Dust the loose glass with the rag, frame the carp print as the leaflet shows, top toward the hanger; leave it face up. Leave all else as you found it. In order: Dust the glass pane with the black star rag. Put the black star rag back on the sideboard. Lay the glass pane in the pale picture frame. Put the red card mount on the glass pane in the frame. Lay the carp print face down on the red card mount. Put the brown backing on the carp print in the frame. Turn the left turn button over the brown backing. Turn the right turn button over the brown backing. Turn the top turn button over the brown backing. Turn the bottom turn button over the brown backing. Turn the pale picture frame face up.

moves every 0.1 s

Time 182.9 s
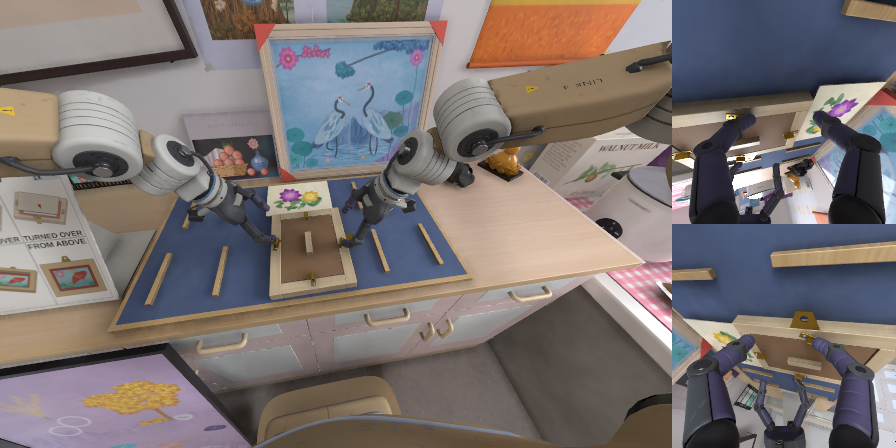C547 R507599337454586522498524403068t500457646i500541646e589518308 L462599340536586535468476592067t500542646i500458646e401515278 E490547

R489499499i500501500 L512498499
R490499501 L510498498
R491499502 L509499496i500499500
R492498503500500500500 L507499495
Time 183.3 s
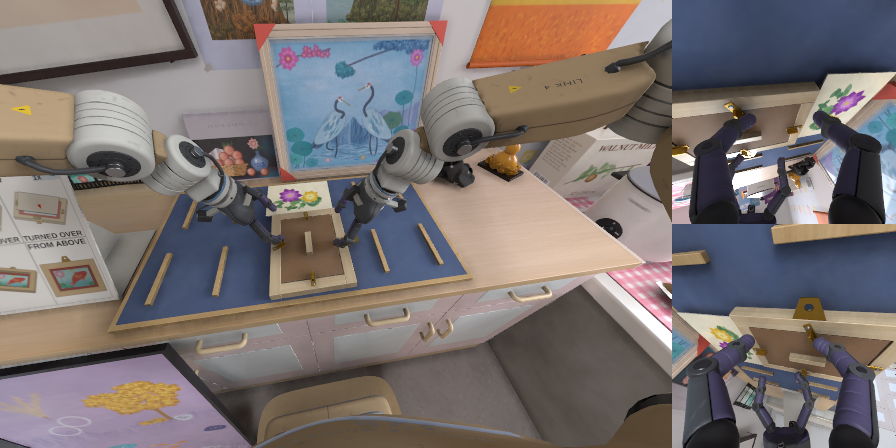C547 R503599338454586522498524403069t500457646i500543646e585518309 L466599339537586535468476592067t500542646i500459646e404515279 E490547

R494498503 L505499494
R496497503 L504497496i500498501
R499490501i500499501e497493498 L500490501
R502483501 L495483508
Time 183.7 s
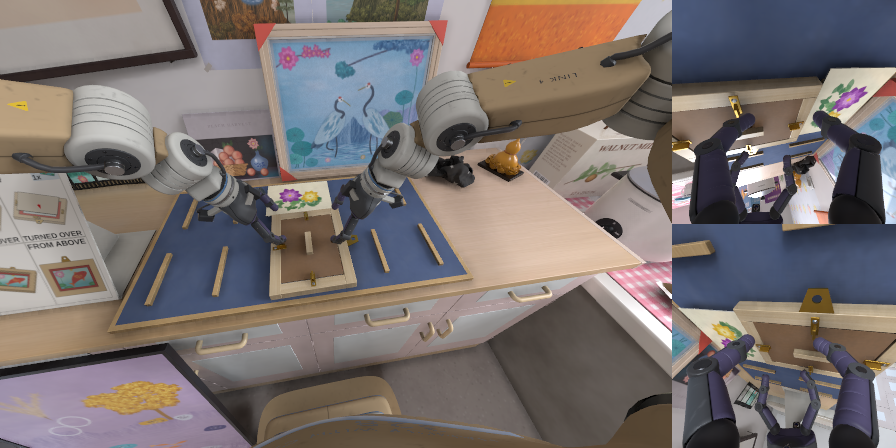C547 R501596339454586522498524403069t500457646i500543647e583517309 L467596339536586535468476592069t500542646i500457647e404514279 E490547

R507485513i500499500 L484485518
R510494527 L475493526i500501499
R512498537 L471498529
R512499537 L473499525
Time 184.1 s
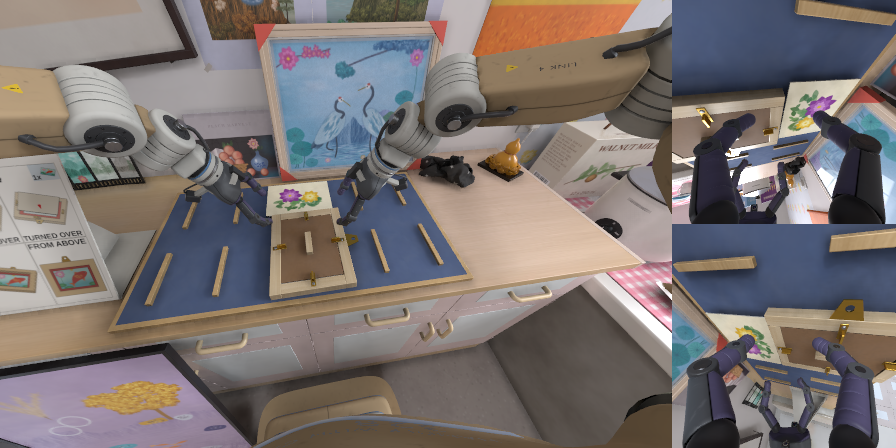C547 R505594351454586522498523403068t500457646i500542647e584516309 L457594350537586535468477592068t500542646i500458646e404515279 E490547

R511498535 L482498516
R510498530 L491498507
R507499519 L497499502
R503499509
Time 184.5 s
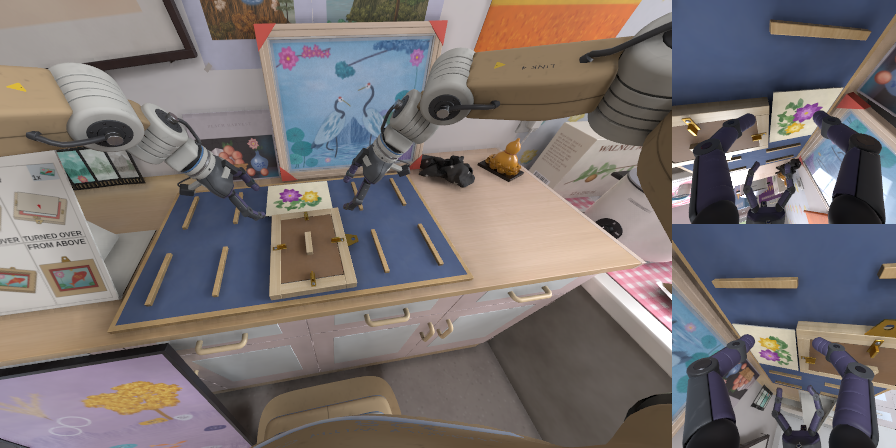C547 R509594362454586521498523403068t500457646i500542647e582519310 L453594354537586535468476592068t500542646i500458646e404516279 E490547

R501498503
hold
hold
hold
R500508499 L500507498
